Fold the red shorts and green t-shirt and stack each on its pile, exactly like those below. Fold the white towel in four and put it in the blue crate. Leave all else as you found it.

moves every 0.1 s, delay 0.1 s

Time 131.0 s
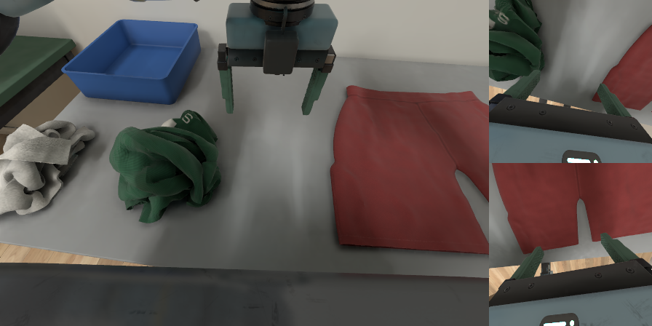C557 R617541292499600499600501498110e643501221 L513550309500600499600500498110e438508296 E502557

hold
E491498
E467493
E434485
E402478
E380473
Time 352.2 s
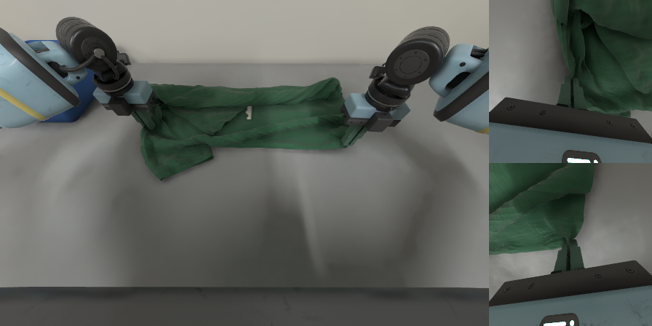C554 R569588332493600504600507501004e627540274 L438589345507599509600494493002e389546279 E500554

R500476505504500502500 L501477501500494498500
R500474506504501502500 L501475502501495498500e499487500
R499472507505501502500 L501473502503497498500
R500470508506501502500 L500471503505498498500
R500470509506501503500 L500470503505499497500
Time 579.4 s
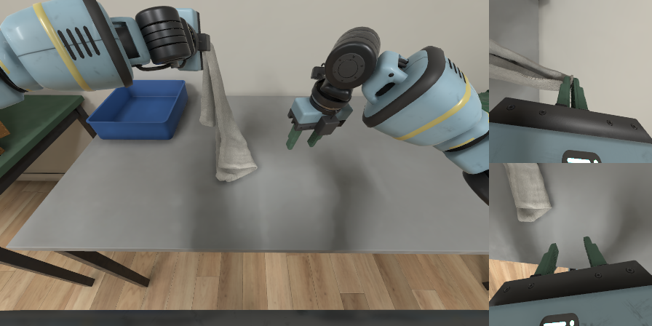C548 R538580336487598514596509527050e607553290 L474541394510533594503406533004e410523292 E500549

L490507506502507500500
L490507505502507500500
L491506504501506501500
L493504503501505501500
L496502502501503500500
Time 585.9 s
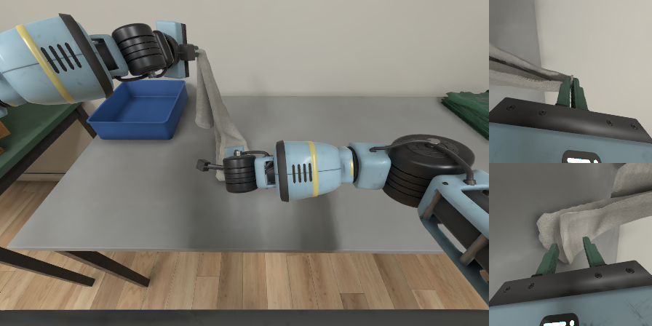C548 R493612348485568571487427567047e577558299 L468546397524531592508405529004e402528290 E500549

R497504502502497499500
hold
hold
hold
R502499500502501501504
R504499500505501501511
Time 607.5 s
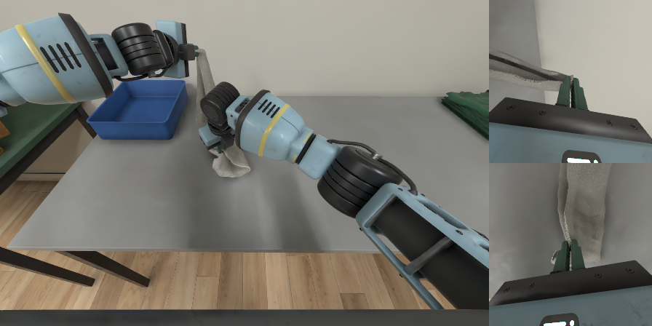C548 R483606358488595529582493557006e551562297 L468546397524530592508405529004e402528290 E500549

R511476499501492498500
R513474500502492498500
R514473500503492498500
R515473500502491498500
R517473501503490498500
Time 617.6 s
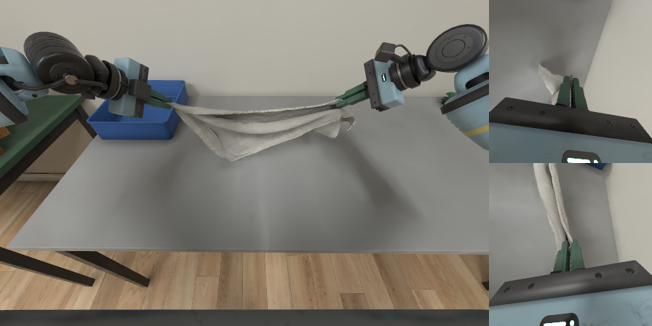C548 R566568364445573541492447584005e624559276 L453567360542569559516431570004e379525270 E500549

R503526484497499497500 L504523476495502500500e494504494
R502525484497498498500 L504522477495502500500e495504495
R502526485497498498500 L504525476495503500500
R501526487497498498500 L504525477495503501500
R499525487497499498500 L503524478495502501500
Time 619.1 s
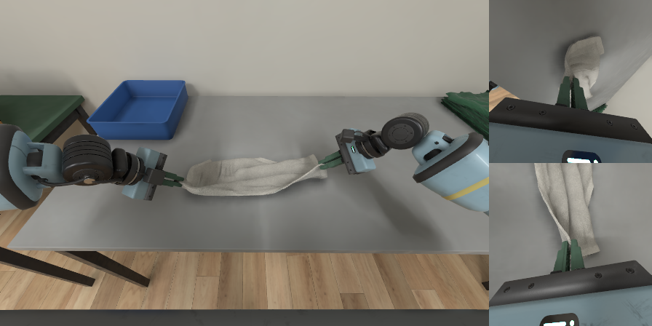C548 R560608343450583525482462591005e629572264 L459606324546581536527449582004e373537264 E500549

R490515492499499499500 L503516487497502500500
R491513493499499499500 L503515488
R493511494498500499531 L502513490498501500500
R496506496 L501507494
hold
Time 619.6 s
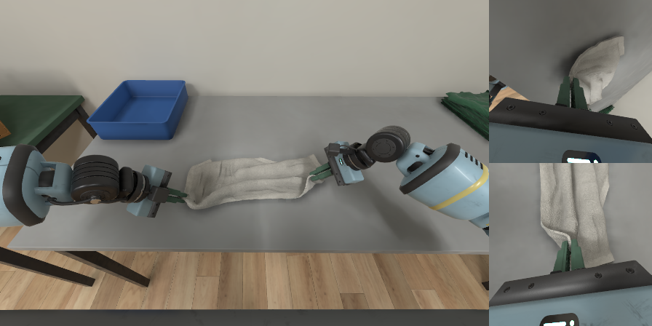C548 R555616338452585521480466592011e628575264 L461614317547583531529453583004e373541264 E500549

R500500500
hold
hold
R500499499500500500503
R501494491
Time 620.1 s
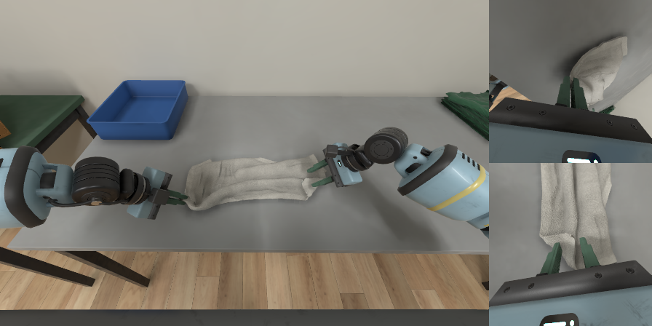C548 R555616338452585521480466592036e627575264 L461615317547583530529453583004e373541264 E500549

R503488483500500500503
R505484485499501498500
R507482491498502496500
R510481496496504494500
R512480499495506492503
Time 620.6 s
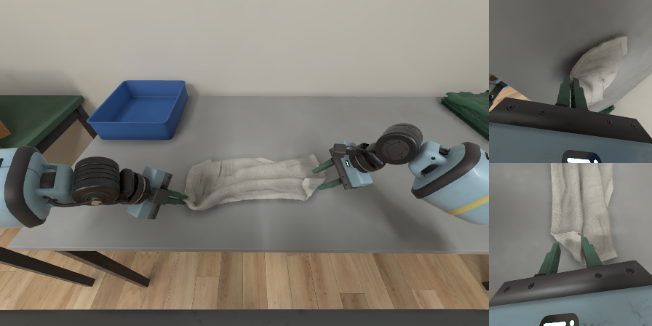C548 R557610332455587521480468593041e631572262 L461615317547583530529453583004e373541265 E500549

R514479500494506491500
R515480499494506491500
R515482500494506491500
R515483500495505492500
R514485500496504493500
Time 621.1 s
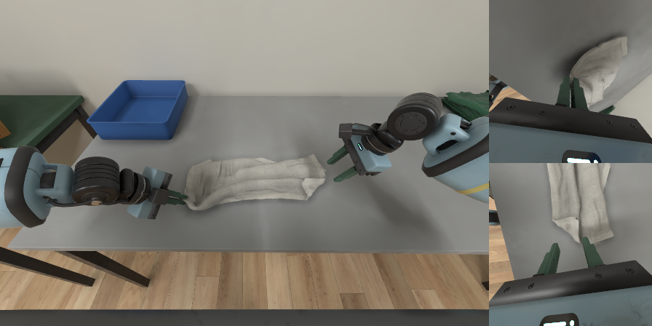C548 R565599332472595516487480597044e630565267 L461615317547583530529453583004e373541264 E500549

R513489500496504494503
R507494501
R502498501
hold
hold
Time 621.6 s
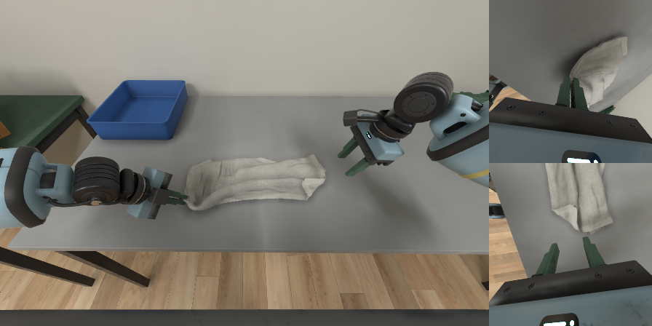C548 R570594332481597512490486599047e630562269 L461615317547583530529453583004e373541264 E500549

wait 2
R496506502498500499500
R492511504497500498497
R488515506496500497500e488503513
R487518506494500497496 Le500496501
R486519507494500497500
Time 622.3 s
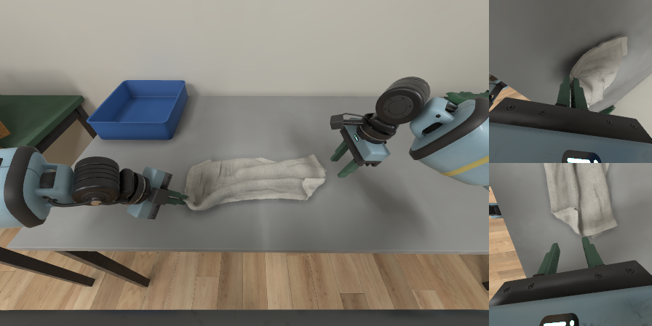C548 R566599334484599506490492599041e626562273 L461615317547583530529453583004e373541264 E500549

R485520507494500496500
R485520507494500496500
R486519507494500497497
R489516506495500498500
R491512504497500498500
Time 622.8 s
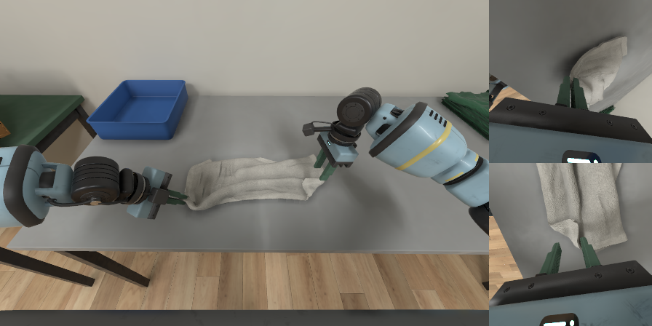C548 R558610337490599494490505599038e615566282 L461615317547583530529453583004e373540265 E500549

R495506502
R498502501499500500500
hold
R500500500500500500500
R500500500501500500500
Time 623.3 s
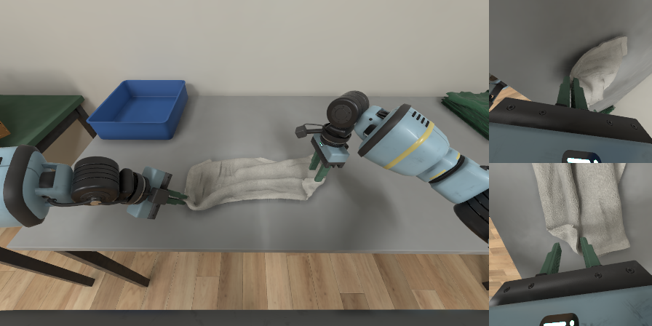C548 R557612338492599492490507599038e611567284 L461615317547583530529453583004e373540265 E500549

R500504500503501500500
R500508500504501499500
R501512500506501499500
R500514501507501499503
R501515501507501499500
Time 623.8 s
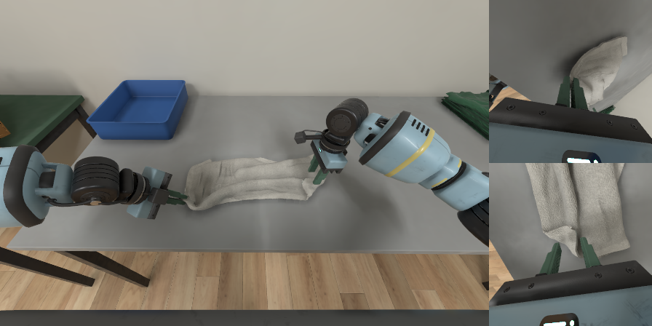C548 R557616338492600500492500600038e612569282 L461615317547583530529453583004e373540265 E500549

R500514500507501499500
R500512500507501499500
R500509501506501500500
R500505501
R500502500501500500494
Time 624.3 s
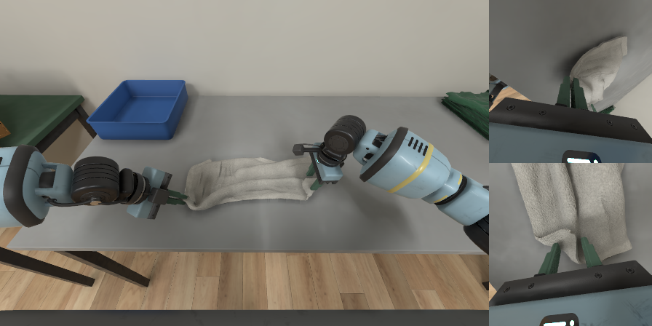C548 R557622339493599512493488599041e615572278 L461615317547583530529453583004e373540265 E500549

R501500499
R501500497500500500496
R500501497
R500501497500501500494
R500500497
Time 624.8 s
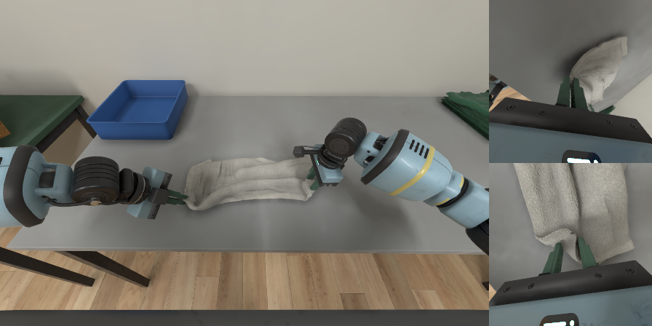C548 R557623338493599512494487599025e616573277 L461615317547583530529453583004e373540265 E500549

R500499498500500500495
R500499498
R500500497499500500495
R501500497
R501500497500500500493
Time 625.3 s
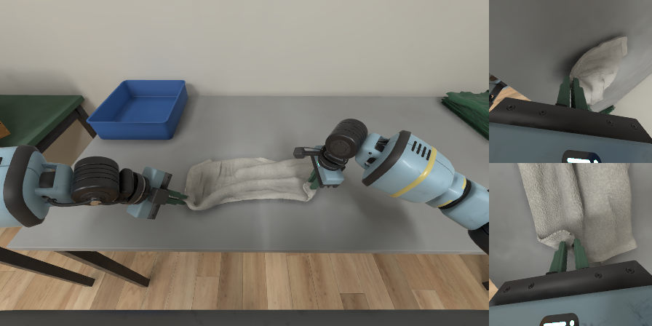C548 R557623336494599511494488599015e617573277 L461615317547583530529453583004e373540265 E500549

R500500496500500500493
R500500495500500500495
hold
R500500499
hold
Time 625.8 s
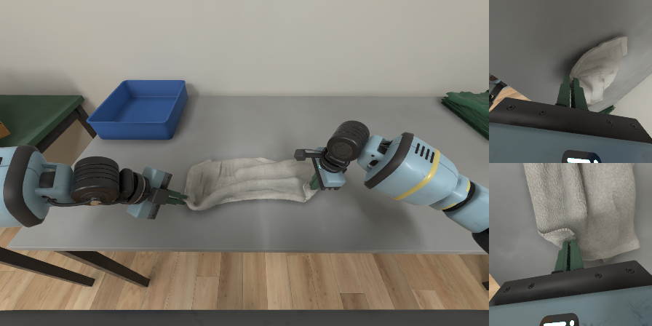C548 R557623334494599512494488599003e618573276 L461615317547583530529453583004e373540265 E500549

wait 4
R503495498
R505490496
R507486495
R508484495
R508483494
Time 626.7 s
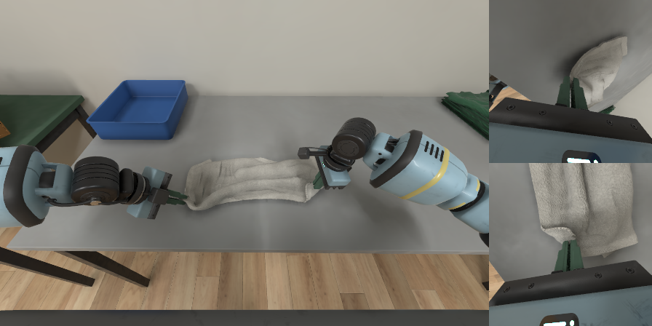C548 R559619333494599512494488599003e620571275 L461615317547583530529453583004e373540265 E500549

R508483494
R507485495
R506489496e507491498
R503494497
hold
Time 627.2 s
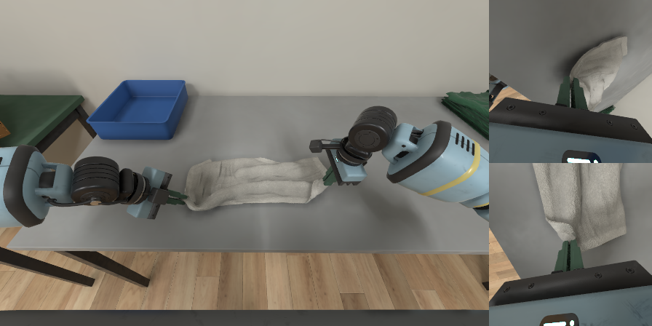C548 R563610330494599512494488599003e624567273 L461615317547583530529453583004e373540265 E500549

hold
hold
hold
hold
R500495501501499502500 L499494503500499501500
R500489502502499504500 L497487506501498501500
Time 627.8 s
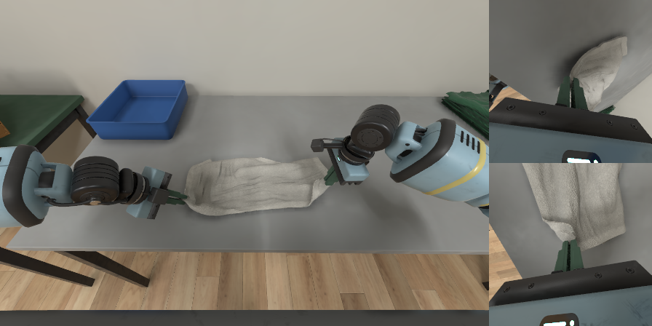C548 R563610330494599512494488599003e625566273 L461614317547583530529453583004e373540265 E500549

R500485502503499506500 L496482507501498500500
R500483502503499507500 L496480507501498500500
R500482503503499507500 L496478509501497501500
R500481505503499508500 L496478510501497501500
R500479506503499509500 L496476512501497501500e500488499
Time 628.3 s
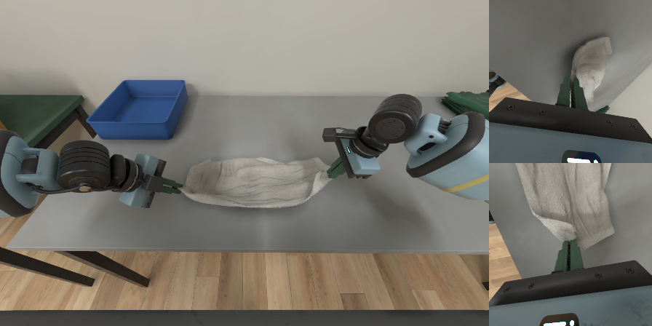C548 R563602331483597516494482598003e628564270 L459605321545583534526452584004e372536263 E500549

R500477506504499509500 L496475513501496501500e501487500
R499476507504499508500 L497474514502496500500e501488500
R499477508504499508500 L498474515502496500500
R499475511505499507500 L499473517503496501500
R500473513505499506500 L499472519504496501500
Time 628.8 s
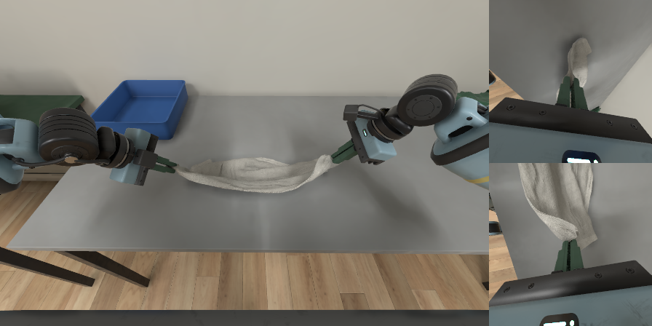C548 R563589335467592522496475597003e631562268 L457591328541582540521449584005e373530263 E500549

R499473515505499506500 L499473520504496501500
R499473517505499506500 L499472521504496500500
R499473519505498506500 L499472522504495500500e508486506
R499472520506498506500 L499473522504495501500
R499472519506499506500 L499472521504496501500
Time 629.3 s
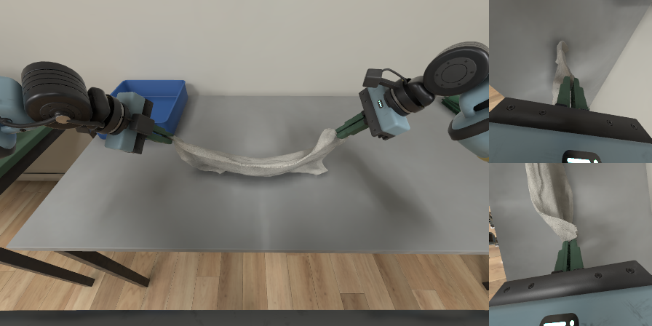C548 R562573345455584530497465594003e629558272 L456574341536579549515443581005e377522266 E500549

R499472519505499506500 L499471520504496500500
R499472518505499506500 L499472520504496500500
R499472516505499505500 L499472519504496501500
R500473515505498504500e495490507 L499473518504497501500
R500474514506498504500 L500472517504498500500
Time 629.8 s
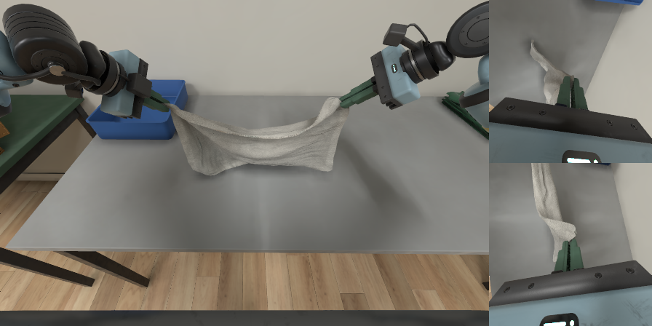C548 R562558354446576536499457590003e625555276 L456560351531576556510438578005e380518269 E500549

R500475514506498504500 L500474516504497500500
R500476513505498503500 L500475515504497500500e508488503
R500477512505499503500 L500475514504498500500
R500478511505499503500 L500476512504498500500
R500480510504499503500 L500478511503498500500
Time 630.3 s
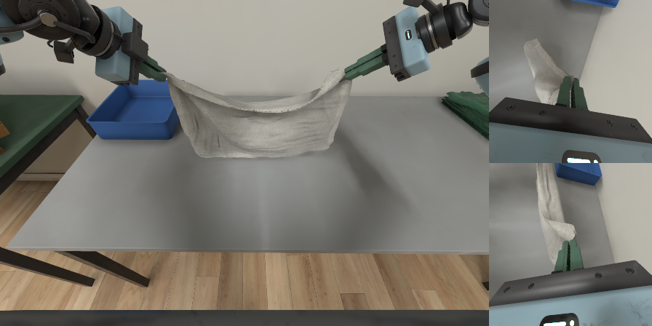C548 R562545361439568541499448586003e622550280 L455545360528572563507433574004e385512272 E500549

R501481510504499502500 L500480510503499500500
R500484509503499502500 L500483509503499501500
R500486507503499502500 L500485508502498501500
R500492504 L501491505502499500500
R500497501 L500497501
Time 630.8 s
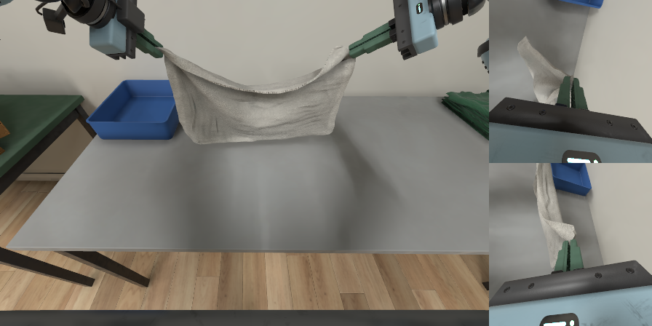C548 R562535366436563543499443582003e618547284 L456535365526570567506430571004e389509273 E500549

hold
hold
hold
hold
hold
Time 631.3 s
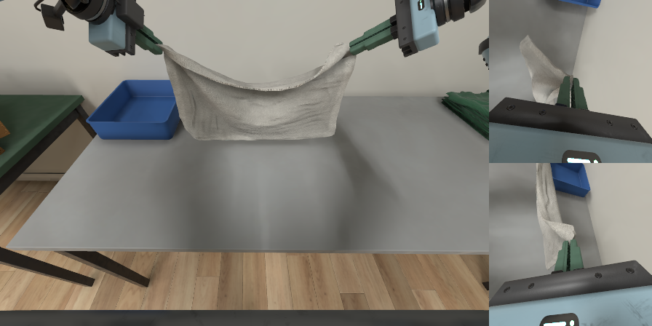C548 R562534367435563544499442582003e618546284 L456534365526569568506429570004e389509273 E500549

hold
hold
hold
hold
hold
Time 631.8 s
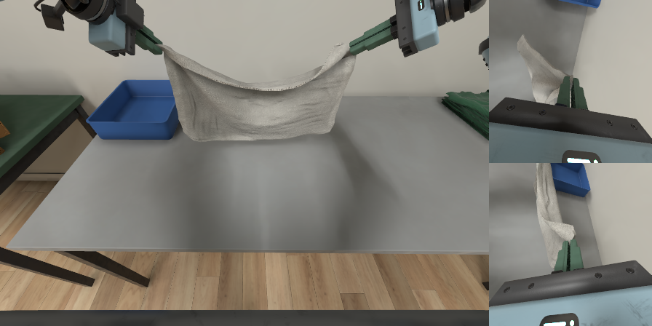C548 R562535367435563544499442582003e618546284 L455534365526569568506429570004e388509273 E500549

hold
hold
hold
hold
hold
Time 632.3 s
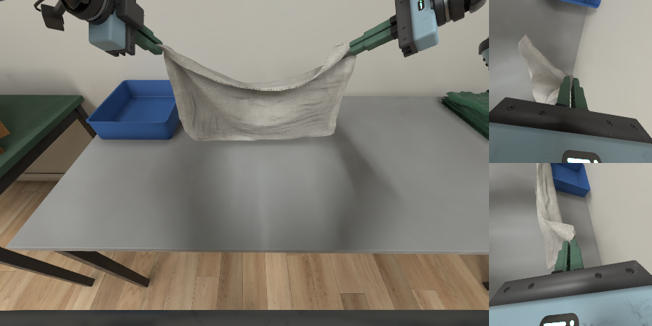C548 R562535367435563544499442582003e618546284 L455534365526569568506429570004e389509273 E500549

hold
hold
hold
hold
hold
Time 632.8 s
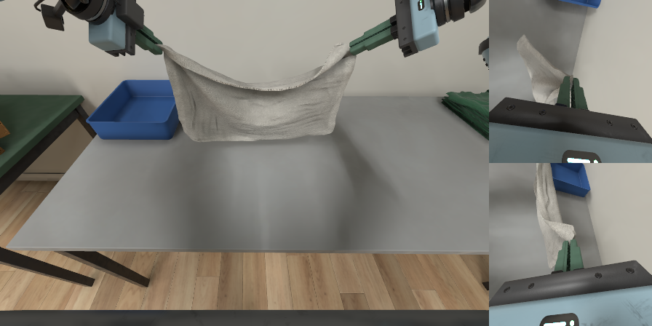C548 R562535367435563544499442582003e618546284 L455534365526569568506429570004e389509273 E500549

hold
hold
hold
hold
hold
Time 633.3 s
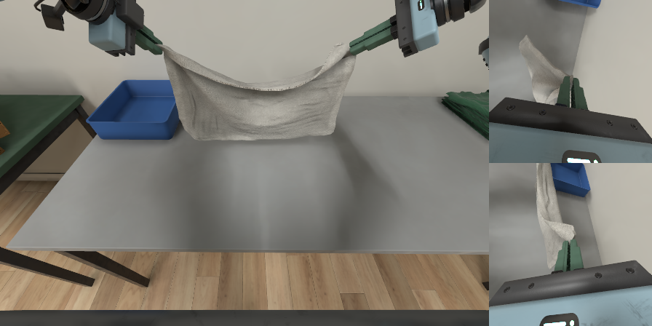C548 R562535367435563544499442582003e618546284 L455534365526569568506429570004e389509273 E500549

hold
hold
hold
R501501495499500500500 L500501496498500500500
R502503490497500500500 L499502491497500500500
